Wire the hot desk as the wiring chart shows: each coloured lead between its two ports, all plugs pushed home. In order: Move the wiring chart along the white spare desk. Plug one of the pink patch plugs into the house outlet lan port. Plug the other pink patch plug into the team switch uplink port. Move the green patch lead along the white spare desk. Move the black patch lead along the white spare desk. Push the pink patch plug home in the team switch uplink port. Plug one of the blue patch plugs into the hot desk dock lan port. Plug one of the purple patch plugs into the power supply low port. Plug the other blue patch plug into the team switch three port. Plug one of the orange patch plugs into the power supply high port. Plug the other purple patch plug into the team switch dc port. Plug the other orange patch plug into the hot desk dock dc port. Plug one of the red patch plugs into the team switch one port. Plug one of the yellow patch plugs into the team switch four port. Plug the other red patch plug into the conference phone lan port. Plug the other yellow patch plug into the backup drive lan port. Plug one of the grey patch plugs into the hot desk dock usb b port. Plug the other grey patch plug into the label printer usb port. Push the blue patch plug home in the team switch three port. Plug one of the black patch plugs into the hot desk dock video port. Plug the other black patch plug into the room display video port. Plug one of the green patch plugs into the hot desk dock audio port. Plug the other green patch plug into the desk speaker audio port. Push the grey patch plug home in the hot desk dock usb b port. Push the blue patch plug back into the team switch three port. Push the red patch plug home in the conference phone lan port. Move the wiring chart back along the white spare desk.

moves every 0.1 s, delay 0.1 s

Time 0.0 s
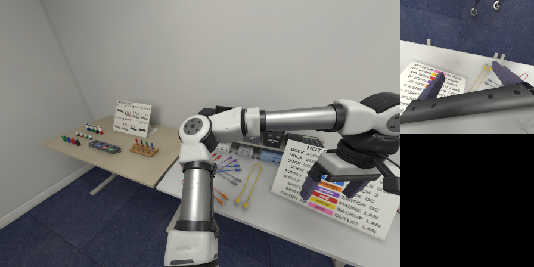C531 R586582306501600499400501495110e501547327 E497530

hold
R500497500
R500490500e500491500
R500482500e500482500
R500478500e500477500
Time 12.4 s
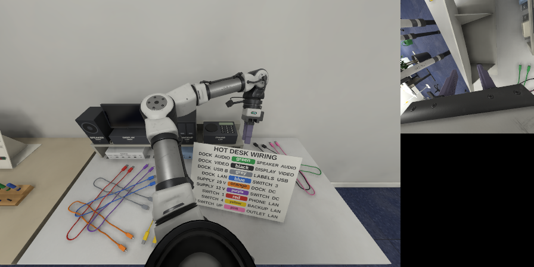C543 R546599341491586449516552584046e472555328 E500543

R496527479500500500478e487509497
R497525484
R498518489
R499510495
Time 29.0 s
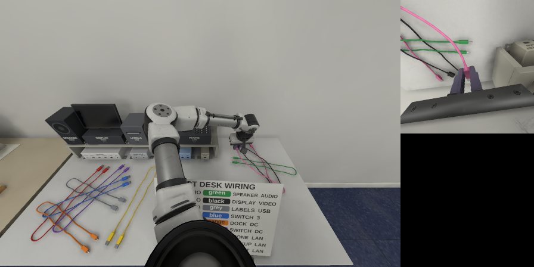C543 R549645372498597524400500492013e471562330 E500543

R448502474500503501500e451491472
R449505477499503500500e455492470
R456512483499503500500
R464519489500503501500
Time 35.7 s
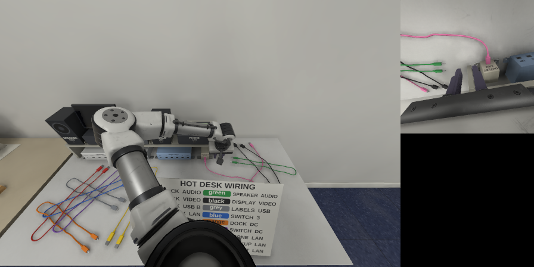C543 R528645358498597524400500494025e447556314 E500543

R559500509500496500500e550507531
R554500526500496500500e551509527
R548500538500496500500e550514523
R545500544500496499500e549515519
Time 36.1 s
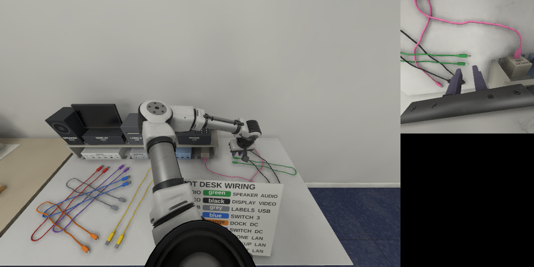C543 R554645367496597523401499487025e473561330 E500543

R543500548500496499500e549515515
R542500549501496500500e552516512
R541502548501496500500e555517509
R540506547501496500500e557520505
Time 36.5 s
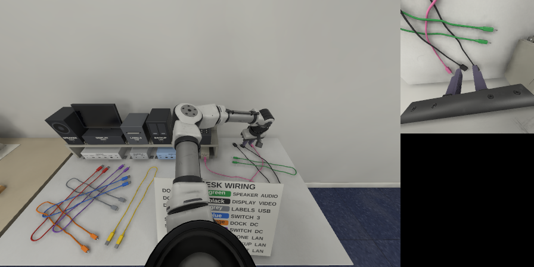C543 R570645384494597522402499481025e490566335 E500543

R534516541501496499500e554524502
R527524533501497499500
R517525523501498500500
R509521514
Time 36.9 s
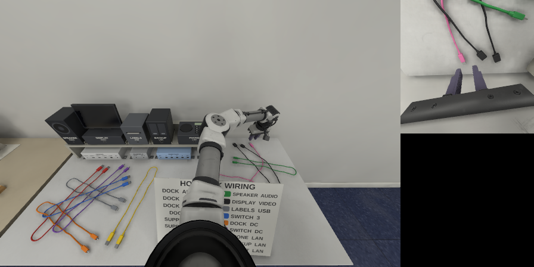C543 R584653399494597522403499476025e513575336 E500543

R503512507
hold
hold
hold
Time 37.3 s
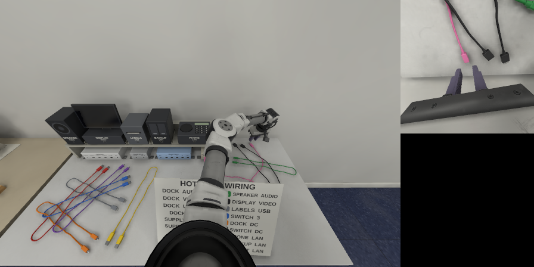C543 R586657402493597522403499476025e519580335 E500543

hold
R502507497500496500500
R503515493500493500500
R503522492500493500500
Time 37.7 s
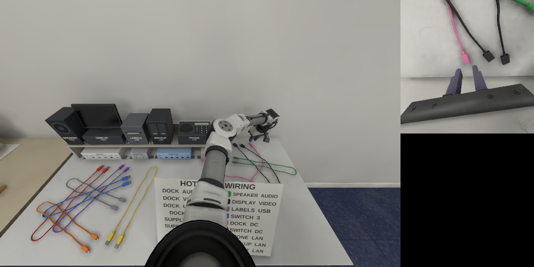C543 R586659401493597522404499472025e519581335 E500543

R502524494500495500500
R502520497
R501514499
R500506500e503500500
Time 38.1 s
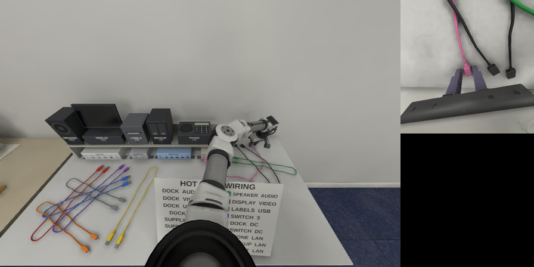C543 R587668399491597522406499467025e521586334 E500543

R500502500
hold
R500501500500500500475
hold
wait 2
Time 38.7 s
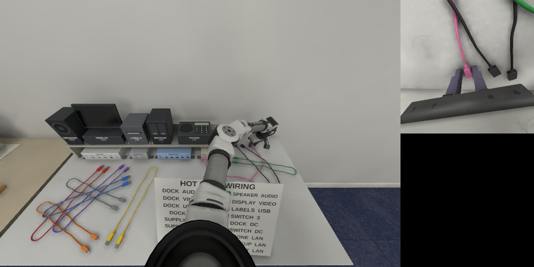C543 R587668399491597522406499467025e522586334 E500543

hold
hold
hold
hold
R499489498
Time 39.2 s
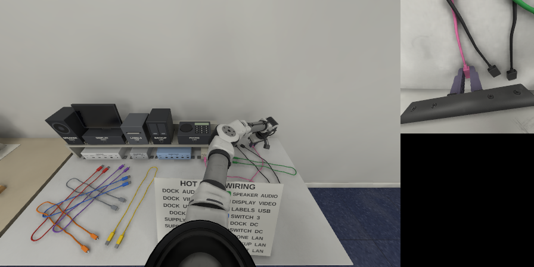C543 R587668399491597522406499467013e522586334 E500543

R495476495
R487462489500502500500
R480456481500503500500e459466505
R473459473499504500500e453465503
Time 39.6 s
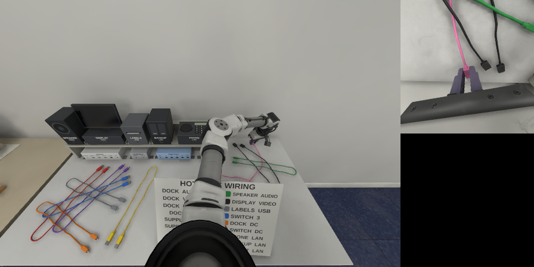C543 R582655394492597523405499469013e511576336 E500543

R467468466499504500500e448467499
R461481461499504500500e446475496
R458491459499504500500e446479492
R457498458499505500500e448484489
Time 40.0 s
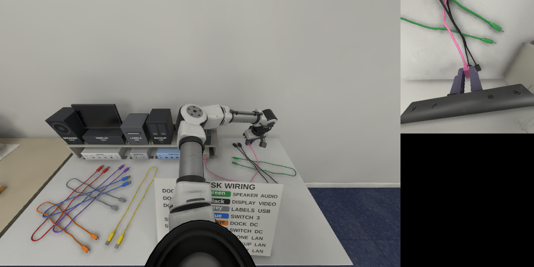C543 R567645379494597523403500475013e488565335 E500543

R456500458499505500500e450486486
R455501458499504501500e451486483
R454501461499504501500e454488481
R449501471499504500500e451490476
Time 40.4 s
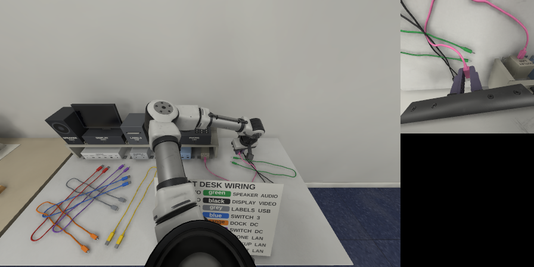C543 R548645361495597524402500481013e468559328 E500543

R444501482499505500500e448491471
R441500492499505500500e450493467
R440500499499504500500e453493464
R440500503500504500500e457495462
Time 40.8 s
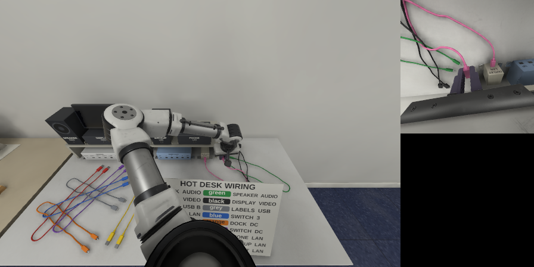C543 R524645357497597523401500488013e446555314 E500543

R440500504500504501500e459495460
R440502503500505501500e465496460
R440506503500505501500e468500460
R445517504500504500500e474507467
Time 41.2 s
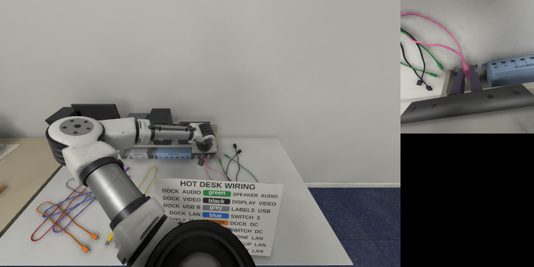C543 R499646358498597523400500495013e431554297 E500543

R453528504500503500500
R467534506500503501500
R480534508
R489527508500501500500
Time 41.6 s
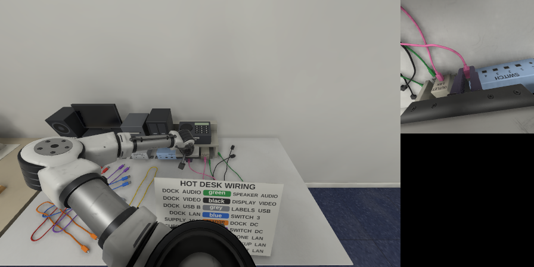C543 R484659360499597523400500499013e425562291 E500543

R495518506e500510504
R498509503
hold
hold
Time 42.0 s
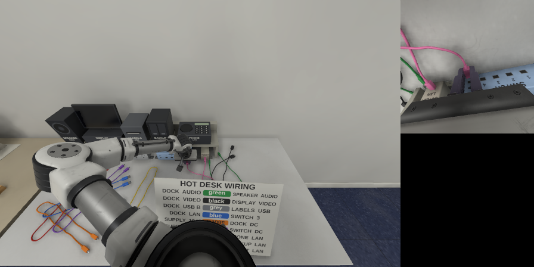C543 R483665362500597523400500499013e425565292 E500543

hold
hold
R501500502
R501500503
R500500503
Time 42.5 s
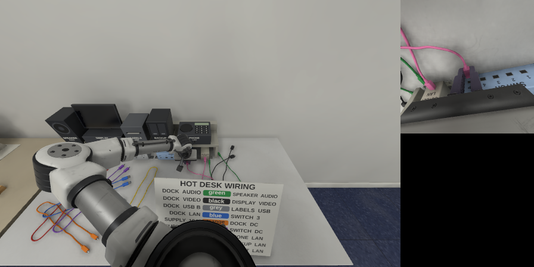C543 R483664362500597523400500499013e425565293 E500543

R500500503
R500500504
R500500505
R500500505
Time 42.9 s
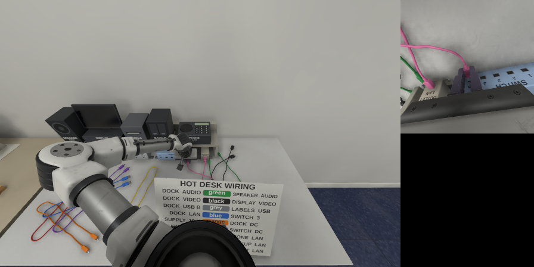C543 R483664363500597523400500499013e426566293 E500543

R500500506
hold
hold
hold
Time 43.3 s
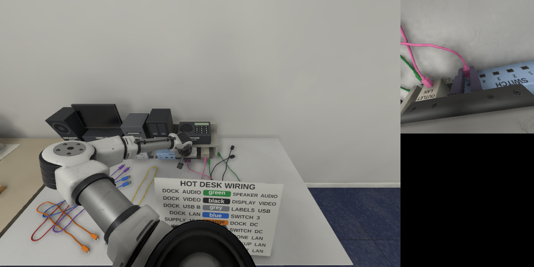C543 R483664365500598522400500499013e426566294 E500543

R500500503
R500500505
R501500508
R501500511
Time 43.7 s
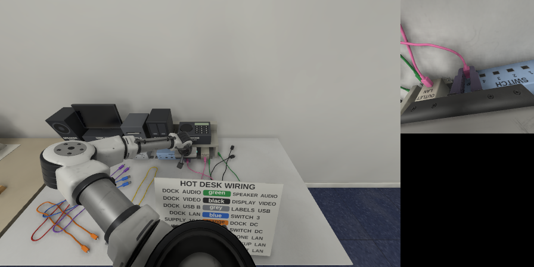C543 R483664365500598522400500499013e426566294 E500543

R500500512
R500500511
hold
hold
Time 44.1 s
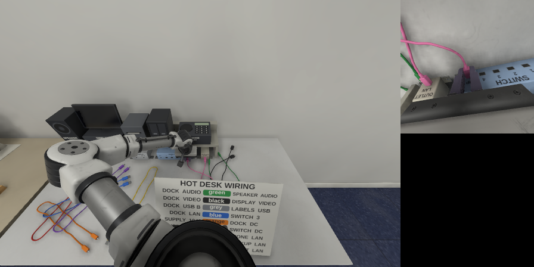C543 R483664367500598521400500499013e427567296 E500543

R500500506
R500500503
R500500501
R501500499
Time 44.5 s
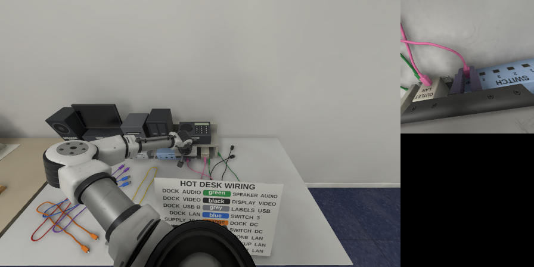C543 R483664366500598522400500499013e427567295 E500543

hold
hold
R500500500500500500512
hold
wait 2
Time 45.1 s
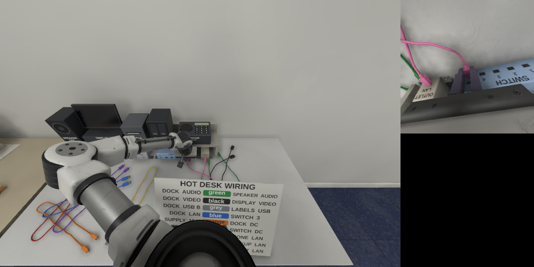C543 R483664366500597523400500499013e426567295 E500543

R500500501
Re502497502
R500500500
hold
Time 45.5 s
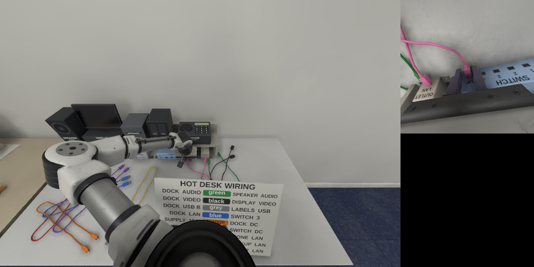C543 R483664367500597523400500499025e427566295 E500543

hold
hold
R500489498
R501476495500501500500
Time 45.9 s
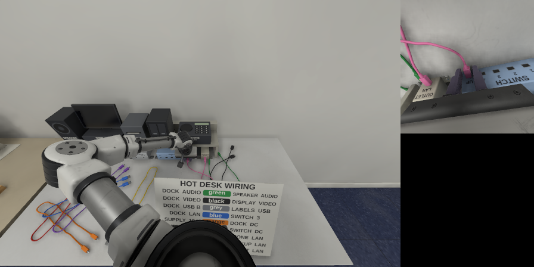C543 R483664366500597523400500499025e427566295 E500543

R503463492499506500500
R507456489498512500500e499471486
R512455488498519500500e501471487
R515458488497524501500
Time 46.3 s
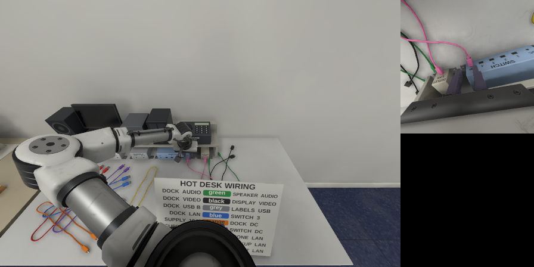C543 R486646362503598521401500515025e426554289 E500543

R519461490497528501500e499494494
R521465490496529501500e498507500
R527474488496530502500e501507507
R534484486497531502500e508502515
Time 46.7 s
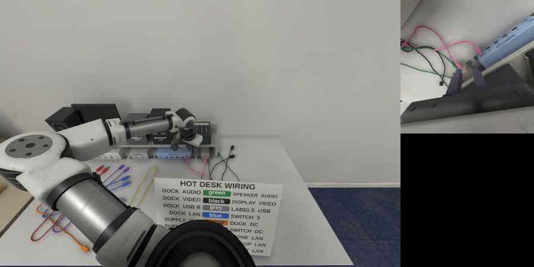C543 R493632358508599514413500549025e426553287 E500543

R539493485497530502500e513500521
R540497484497529502500e516500524
R540500484498529503500
R539500484498528503500
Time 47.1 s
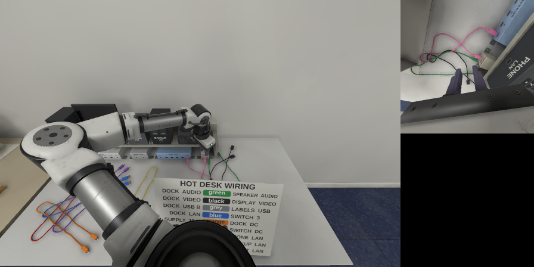C543 R511629351509599505447500585025e432554298 E500543

R535500485498525503500
R530500488499522502500
R523500491500517501500e516500516
R516500494500511501500e512498511
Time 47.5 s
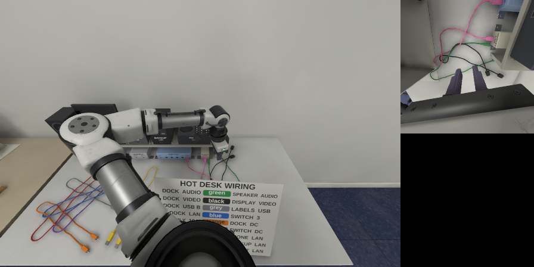C543 R523629346507600501475501597025e438555305 E500543

R508500496500506501500e507498506
hold
hold
hold
hold
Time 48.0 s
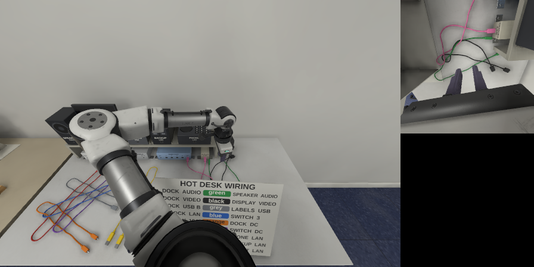C543 R526629345506600500483501598025e441554308 E500543

R507500499500492500492
R515500496500483500500
R523500493500474500500e518490512
R529501492500467500500e520497516
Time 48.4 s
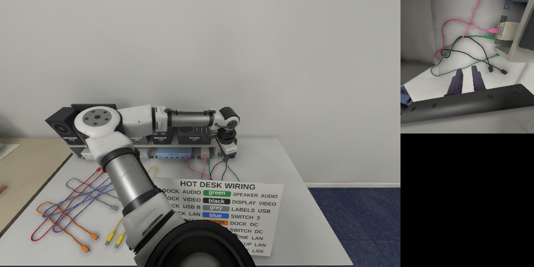C543 R531629343505600502461500592017e445552311 E500543

R531503491500463500500e523505520
R530507491499461499500e525504519
R526514494500461499500
R521522496500461500500
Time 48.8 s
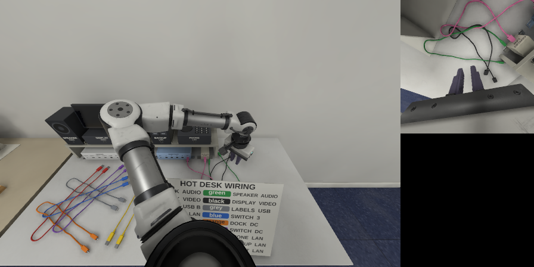C543 R542631340504600504423500563017e452553317 E500543

R516528496500461500500e525506516
R513531496500462500500e521507514
R512532494500462500500e522511514
R512532492500463499500e521514513
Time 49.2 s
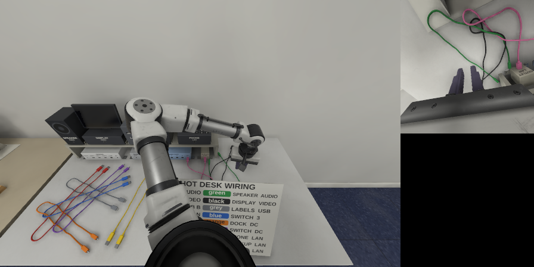C543 R549643339499600506401499513017e463555324 E500543

R511530489500468499500e518514511
R508527488500474500500e514513509
R505522489500481500500
R503516492500488500500
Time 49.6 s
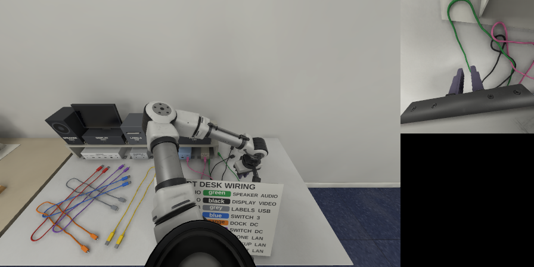C543 R553656334497600506406499467017e472562330 E500543

R502509495500494500500
hold
hold
hold
R500507500500502500500
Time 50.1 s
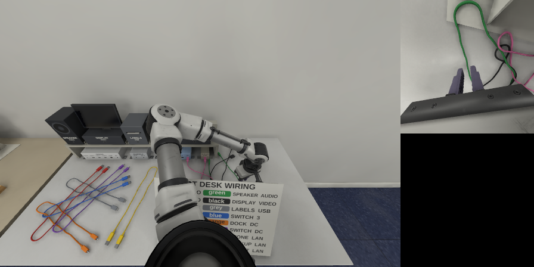C543 R554658333496600506408499462017e473564331 E500543

R500514501500504500500
R500519501500505500500
R500519500500505500500e505510503
R500516500e503507502
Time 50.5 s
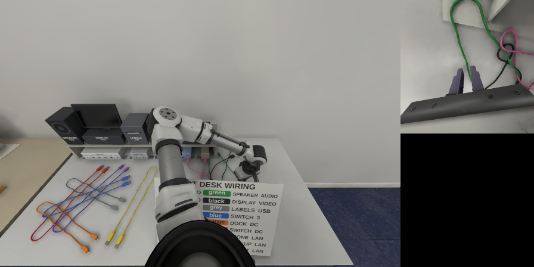C543 R554664333497600506406499467017e474568332 E500543

R501511500e503505502
R500506500
hold
hold
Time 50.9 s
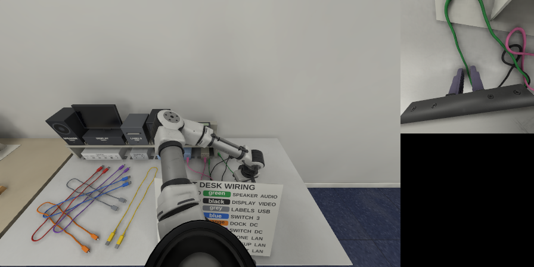C543 R554669333497600506405499469017e475570332 E500543

R500500500500500500483
hold
hold
hold
hold
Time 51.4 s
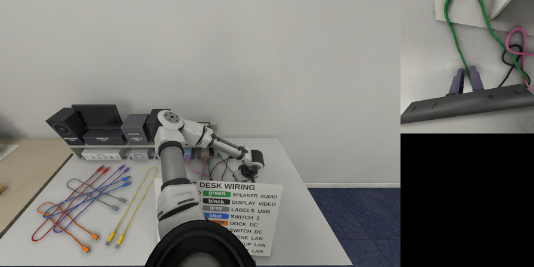C543 R554669333497600506405499469015e475570332 E500543

hold
hold
hold
R501487504
R503473508500501500500
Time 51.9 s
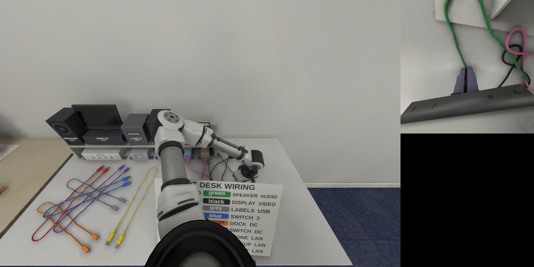C543 R554669333497600506405499469003e474569332 E500543

R506459513501503500500e498476495
R508452518501504500500e501472494
R510448523502505501500e501471494
R511447526502507501500e504475495
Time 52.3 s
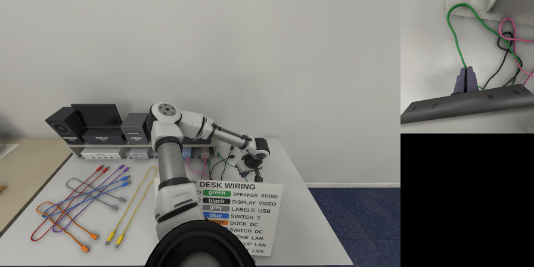C543 R556653338497600507404499472003e474560330 E500543

R512448527503508501500e507478496
R513449527503507500500e504488498
R512449526503507500500e504496500
R511449526503507501500e507495500
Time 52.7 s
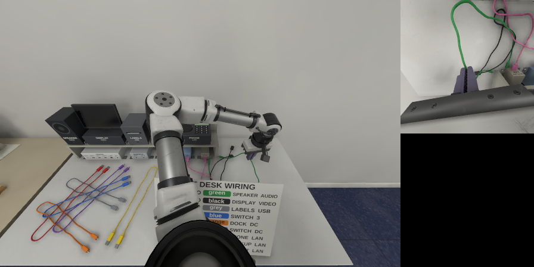C543 R561631349497599511402499482003e475552329 E500543

R511448524505507501500e509496501
R512447522507507500500e510492500
R512446519508507500500e510492500
R511445517509507501500e512492500
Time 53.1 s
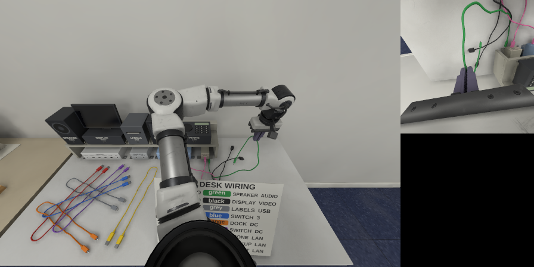C543 R566609360498598518400499492003e478550329 E500543

R511446515510507501500e512487498
R511446515510506500500
R512445515510506499500e513488498
R511445515510507499500e513489498
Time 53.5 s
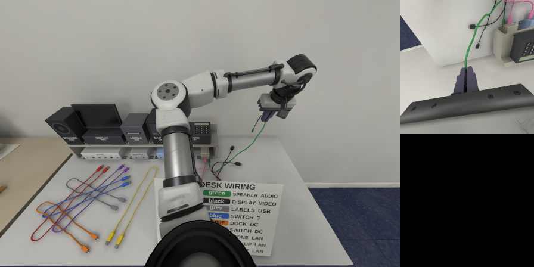C543 R570586366500595530400499502003e483544328 E500543

R511446515510507499500e513484495
R511444513511506499500e513481493
R511444509511506499500e515488496
R511444506510507499500
